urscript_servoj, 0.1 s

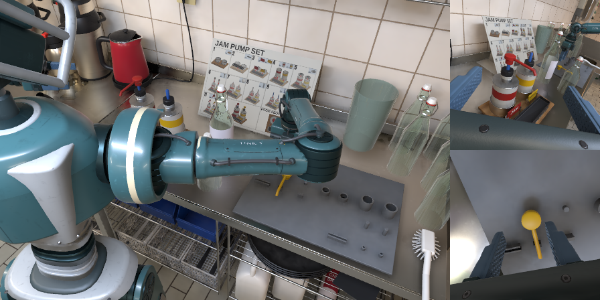R joints 100 89 -114 94 -91 76 28, 368 -536 95, 1 0 -100, -39 -92 0, 53. L joints 74 66 -85 97 -8 45 -95, 500 163 273, 23 -97 -11, -97 -23 0, 110. Torso joints 504. Base. Camera -400 -401 819, 73 6 -68, 7 -100 0
servoj([1.7446, 1.5502, -1.9873, 1.6329, -1.5877, 1.3234, 0.4857]) # right
rq_move(131) # right
servoj([1.2989, 1.1501, -1.4824, 1.6984, -0.1430, 0.7791, -1.6665]) # left
rq_move(0) # left
set_torso([0.504])
set_base([0.000, 0.000, 0.0000])

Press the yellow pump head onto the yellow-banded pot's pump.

servoj([1.7297, 1.5729, -1.9936, 1.6291, -1.5861, 1.3043, 0.4432]) # right
